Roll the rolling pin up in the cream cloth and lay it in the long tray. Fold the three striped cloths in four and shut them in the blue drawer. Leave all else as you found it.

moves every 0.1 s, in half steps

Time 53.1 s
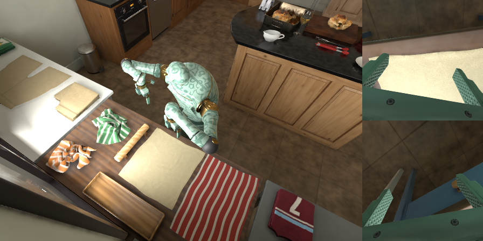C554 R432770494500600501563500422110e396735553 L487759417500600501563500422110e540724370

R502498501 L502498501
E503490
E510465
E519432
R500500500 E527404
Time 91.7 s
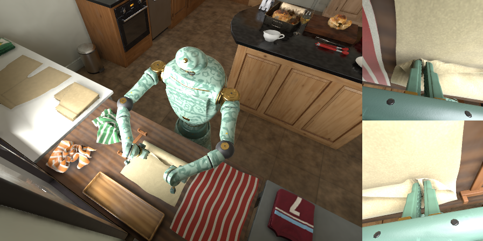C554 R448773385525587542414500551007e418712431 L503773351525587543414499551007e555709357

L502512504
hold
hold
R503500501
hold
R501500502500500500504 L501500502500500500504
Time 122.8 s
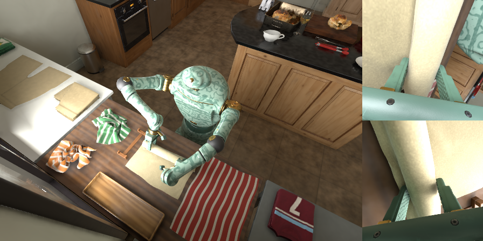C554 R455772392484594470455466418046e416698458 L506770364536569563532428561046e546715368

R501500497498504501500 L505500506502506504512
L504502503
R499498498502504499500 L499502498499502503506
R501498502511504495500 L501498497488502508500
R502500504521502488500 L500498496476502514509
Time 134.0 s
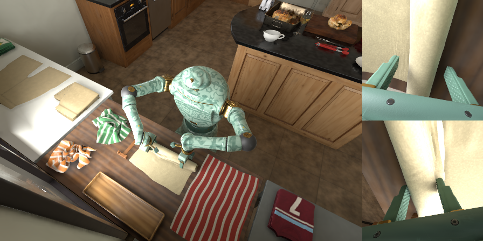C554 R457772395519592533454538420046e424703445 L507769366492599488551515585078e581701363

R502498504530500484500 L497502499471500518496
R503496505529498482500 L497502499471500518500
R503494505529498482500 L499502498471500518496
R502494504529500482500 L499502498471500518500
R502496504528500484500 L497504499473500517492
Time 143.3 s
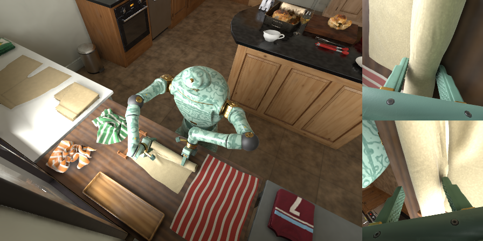C554 R457769396533574558464567435064e433709434 L506772365474587458544550575047e584700363

R498488496470500516500
R497490499468500517506e471462541
R499494498468502517500
R498496496470502516500
R498500496470500516500
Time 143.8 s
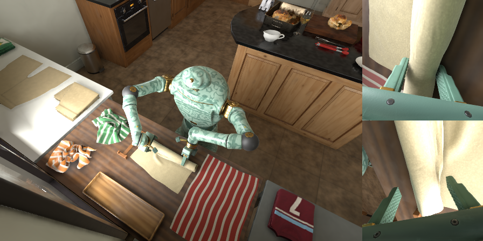C554 R457767395521591537456542421078e426701444 L506772365474587458544550575047e584700363

R499500498470500516500
R498500501470500516500
R501500502468500517503
R502502504470500516500
R501500502470500516500
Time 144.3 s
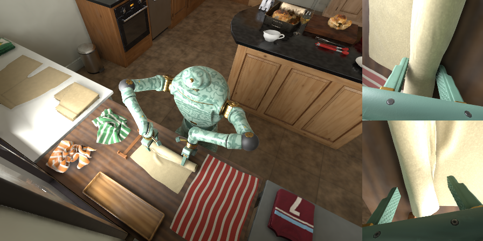C554 R457768395505600507452508413081e420696453 L506772365474587457544550575047e584700363

R501500502470500516500
R500502500470502516497
R499502498468502517500
R498502496470500516494
R499502498471500518500e503482512
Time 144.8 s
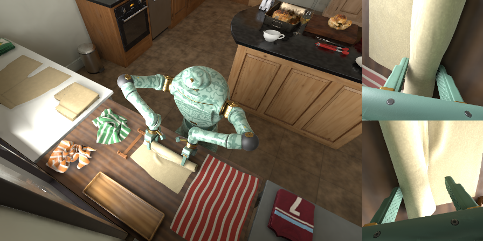C554 R457769394489597479453476415074e418693459 L506772365474587457544550575047e584700363

R497504499471500518496
R499504498470500516500
R498504496471500514492 L501498502
R498504496482500509500
R499504498493500503490
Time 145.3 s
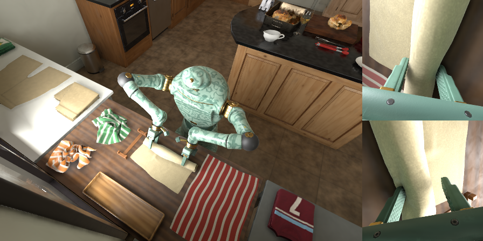C554 R456770394477587457457451424062e419691460 L506772365474587457543550576047e584700363

R501504502
R502502504500500500485
hold
R501500502
R500502500500502500490
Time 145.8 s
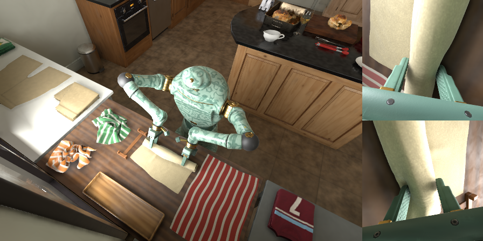C554 R456771394477587456458450424045e419691460 L506772365474587457542550576047e584700363

hold
hold
R500502500
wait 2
R500502500
hold
R500500500504502498500 L501496502503504496500
R499498498507502497500 L501492502505504493500
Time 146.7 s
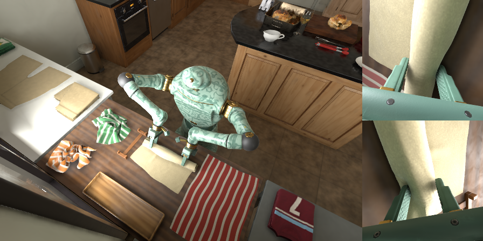C554 R456771394477587458457452424043e419691459 L506772365475588459542548577047e584700363

R499496498512502492500 L500488500511506490500
R498492496515502490500 L498484501515506489500
R497492495520502490490 L499486498517504485500
R496496495523502489497 L499488498521504483500
R495500494526502485500 L498492496524506484500
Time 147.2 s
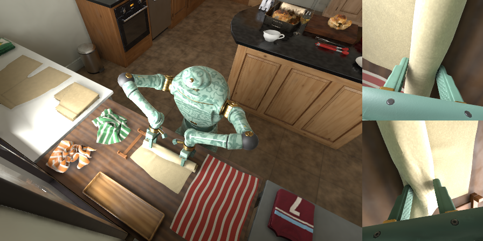C554 R456769393485595474453469417036e419691459 L506769364485595473547530583047e583699364

R497500493523500487500 L498494496522504485500
R498500496513500494500 L500496500514504491500
R500500500504500498500
R501500502
hold
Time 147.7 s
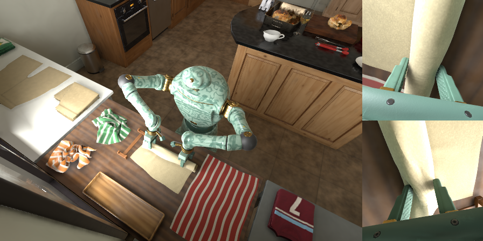C554 R456768393489598482452479415036e419692457 L505768364490598481548521585047e582700364

R500498500 L501498502500500500500
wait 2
R501500502 L500498500
hold
L501498502
R500500500500500500516
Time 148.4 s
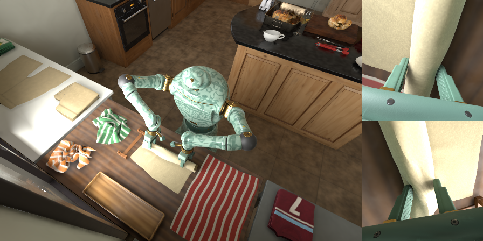C554 R456768393489598481451479415036e419692458 L505769364490598481548521585047e581700364

L501500502
R501500502502500499517 L500504500500502500500
R501500502 L501508502
R501500502500500500510 L501508502
R501502502 L501508502
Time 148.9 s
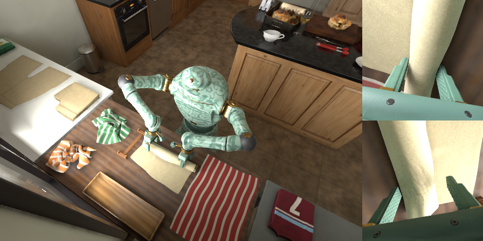C554 R456769393490598482451479415078e419693457 L505770364490598481549521585047e581701363

R501502502 L501506502
R501502502 L501506502
R501502502 L501502502500502500500
L501500502
hold
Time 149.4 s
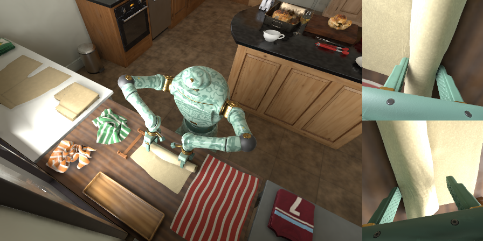C554 R456770393490598482451479415078e419693457 L505772364489598482549521585047e581702363

hold
hold
R501508502
R501516502500498500494
R501518502
R501514502499500498486
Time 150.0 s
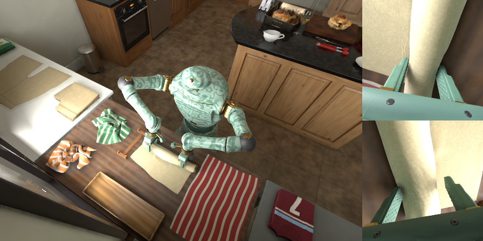C554 R456773393490598482452479415061e419694456 L505772364489598482549521585047e581702363

R500508500
hold
R498500501
R500500500501500502488
hold
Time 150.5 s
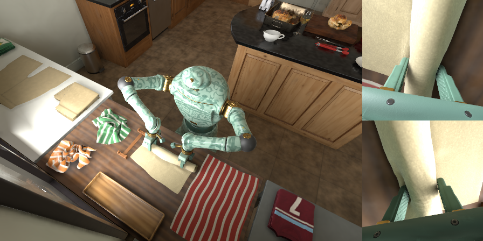C554 R455774393490598482452480415048e419695456 L505772364489598482548521585047e581702363

R500498500
hold
R500498500497500499490
R500498500497500499490
R500498500500500500490
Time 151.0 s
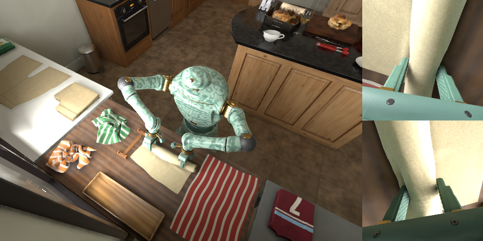C554 R455774393490598482452479415047e418695456 L505772364489598481548521585047e581702363

hold
hold
hold
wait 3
R500494500502500499500 L501494502503502496500
R500488500505500497500 L501490502506502495500
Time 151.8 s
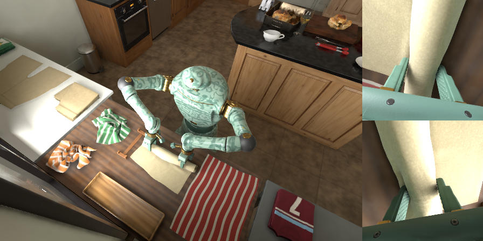C554 R455773392491598484452481414047e419695456 L505771364490598483549519585047e581702363

R500482500509502496500 L501488502512502492500
R500480500512502492500 L500488500515502490500
R499482498519500489500 L502490499520502486500
R498488496524500486500 L502492499525502483500
R497492495526502485500 L501492497527502483500
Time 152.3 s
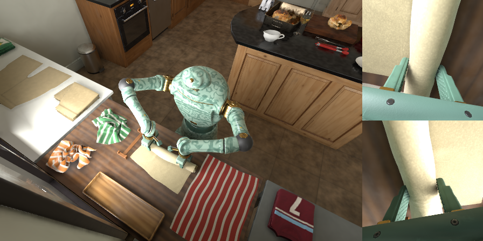C554 R455770392501600501451501413047e420696453 L505769363501600501550499587047e577701363

R497492495526502485500 L499494494527502483500
R496492495526500485500 L497494495527502483500
R496494495526500485500 L497496495527502483500
R495496494526500485500 L498498492529500482500
R495498494526500485500 L498500492529500482500
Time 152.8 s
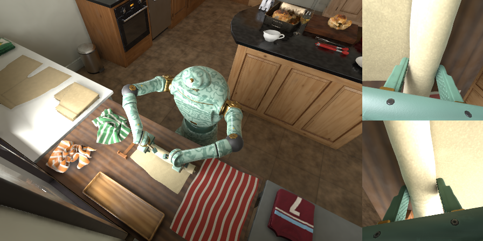C554 R454769390513596524452527416047e426700445 L504768361514596524548472583047e566704364

R495502494528500484500 L498502492527500483500
R496506495527500483500 L499506494527500483500
R498508496524500484500 L500508496525500483500
R500510500521500488500 L501510497522500485500
R501508502516500492500 L502508499515500489500
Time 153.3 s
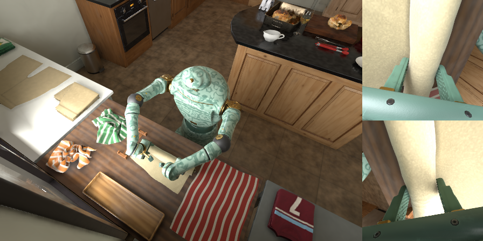C554 R453771389527584547458554427047e434708434 L503770360527584547542445572047e552710366

R501506502509498496500 L503506501508500494500
L502504504505500496500
hold
R501498502499500498500
hold
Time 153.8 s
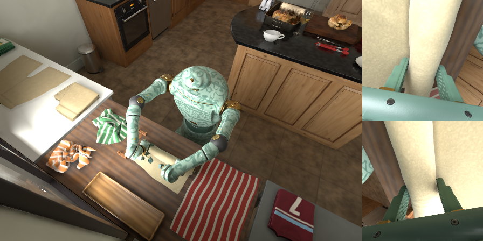C554 R453772389528582550459557429047e436710432 L503771360529582550542442570047e549712367

hold
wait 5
L504496503500498500510
L505494502500494500511
L504492500
L502492499498498501510
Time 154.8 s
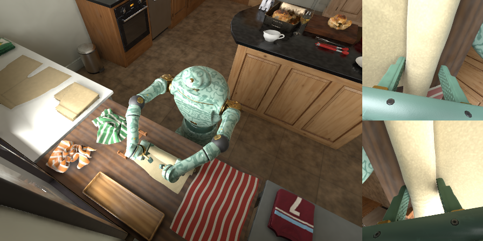C554 R453772389528582549459557429047e436710432 L503770360528582550540442572058e551711366

L498488496487500506500
L497488495476502514510
R501496502 L498486496470502516500
L496488497470500516504
L496492497470500516500
